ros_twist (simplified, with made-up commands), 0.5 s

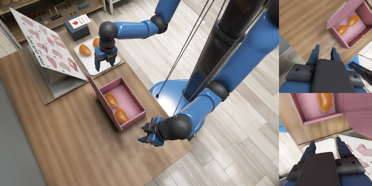R 557 -190 1040, 21 -3 -98, 98 -2 21, 69. L 598 219 1087, 31 -36 -88, -76 -65 0, 40. Base. Camera 743 372 1866, -27 -36 -89, -83 56 2

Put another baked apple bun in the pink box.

right_twist: {linear: {x: -0.079, y: -0.260, z: 0.000}, angular: {x: -0.08, y: -0.06, z: -0.07}}
right_gripper: {position: 0.069}
left_twist: {linear: {x: 0.000, y: 0.000, z: 0.000}, angular: {x: 0.00, y: 0.00, z: 0.00}}
left_gripper: {position: 0.040}
cmd_vel: {linear: {x: 0.000, y: 0.000}, angular: {z: 0.000}}
